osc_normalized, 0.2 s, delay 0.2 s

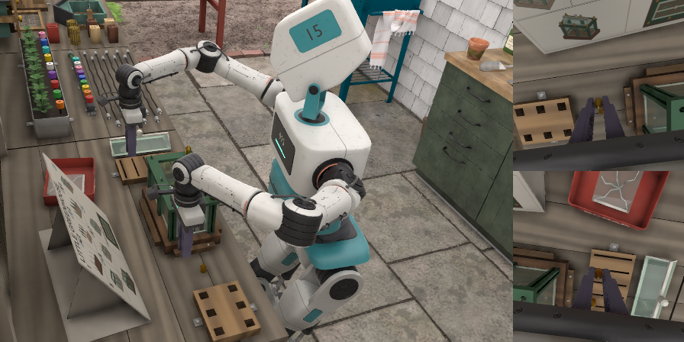R 563 -224 117, 0 0 -100, 16 -99 0, 17. L 451 219 100, 1 0 -100, 17 -99 0, 17. Base. Camera 614 1207 1079, -26 -77 -58, -96 24 11

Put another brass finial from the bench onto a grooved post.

[-0.070, 0.145, 0.195, 0.000, 0.000, 0.000, 1.00, 0.016, -0.134, 0.231, 0.000, 0.000, 0.000, 1.00, 0.000, 0.000, 0.000]
